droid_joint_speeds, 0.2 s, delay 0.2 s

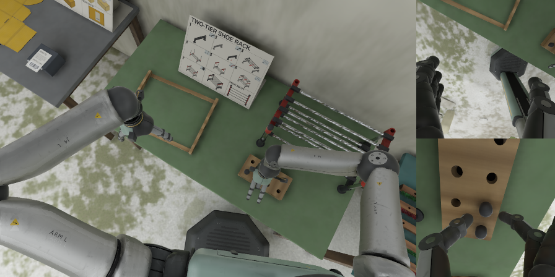R joints 74 16 -116 96 -61 -19 -2, 409 -59 80, 0 0 -100, -99 16 0, 37, tips 0 -28 145, 23 103 129, 0 27 147, -23 101 131. L joints -22 129 23 123 -66 27 -126, 429 363 443, -1 0 -100, 0 -100 0, 126, tips 0 76 145, 23 -74 147, 0 -74 147, -23 -74 147. Torso joints 900. Base. Camera 203 122 1260, 28 5 -96, 14 -99 -1

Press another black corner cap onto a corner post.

[-0.05, -0.03, -0.02, -0.08, 0.05, -0.01, -0.05, 0.77, 0.000, 0.022, 0.000, 0.000, 0.000, 0.000, 0.000, -0.025, 0.000, 0.000, 0.000, 0.000, 0.00, 0.00, 0.00, 0.00, 0.00, 0.00, 0.00, 0.00, 0.000, 0.000, 0.000, 0.000, 0.000, 0.000, 0.000, 0.000, 0.000, 0.000, 0.000, 0.000, 0.000, 0.000, 0.000, 0.00]
